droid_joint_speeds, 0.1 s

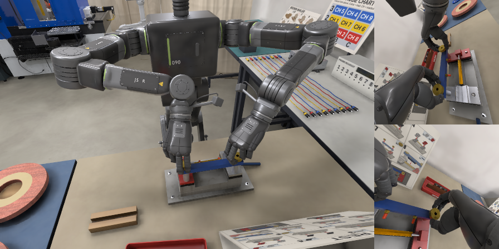R joints 97 26 -103 105 56 -83 100, 499 -78 162, 0 1 -100, 96 -28 0, 24, tips 14 27 124, 24 66 125, 6 66 125, -10 42 56, -22 42 51. L joints 99 39 -107 96 100 -42 -7, 498 85 161, -1 1 -100, -49 87 1, 24, tips 15 -27 124, 24 -66 125, 6 -66 125, -10 -42 56, -22 -42 51. Torso joints 380. Base. Camera 895 -127 638, -77 11 -63, 17 98 -3

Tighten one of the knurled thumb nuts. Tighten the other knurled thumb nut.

[-0.10, -0.44, 0.12, -0.49, 0.32, -0.85, 1.09, 0.90, 0.000, 0.000, 0.000, 0.000, 0.000, 0.000, 0.000, 0.000, 0.000, 0.000, 0.000, 0.000, 0.000, 0.000, 0.000, -0.78, -0.22, 1.15, -0.75, 0.58, -1.21, -2.11, 0.90, 0.000, 0.000, 0.000, 0.000, 0.000, 0.000, 0.000, 0.000, 0.000, 0.000, 0.000, 0.000, 0.000, 0.000, 0.000, -0.002, 0.000, 0.000, 0.00]
